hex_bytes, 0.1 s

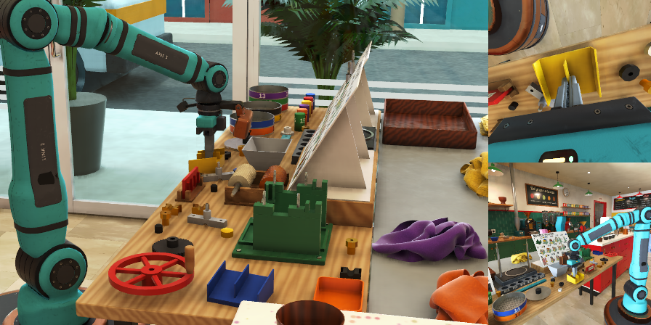R -94 589 1964, 0 100 0, 20 0 98, 2. Base. Camera 1414, 0 30 96, 100 -1 0

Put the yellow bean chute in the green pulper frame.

7FD7F1760800800800FF0800800800
